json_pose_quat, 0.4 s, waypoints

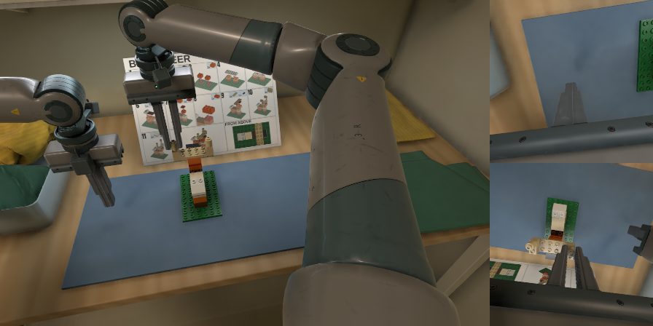R 637 -69 173, 0 0 -100, -11 99 0, 14. L 570 90 70, 0 0 -100, 10 -99 0, 0. Camera 94 -183 585, 74 -7 -67, -10 -100 -1
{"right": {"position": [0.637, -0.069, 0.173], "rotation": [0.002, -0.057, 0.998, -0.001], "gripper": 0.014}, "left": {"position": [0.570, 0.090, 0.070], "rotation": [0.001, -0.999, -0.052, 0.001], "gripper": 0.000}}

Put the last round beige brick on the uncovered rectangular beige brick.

{"right": {"position": [0.639, -0.070, 0.171], "rotation": [0.000, -0.053, 0.999, 0.000], "gripper": 0.001}, "left": {"position": [0.569, 0.090, 0.070], "rotation": [0.002, -0.998, -0.059, -0.001]}}
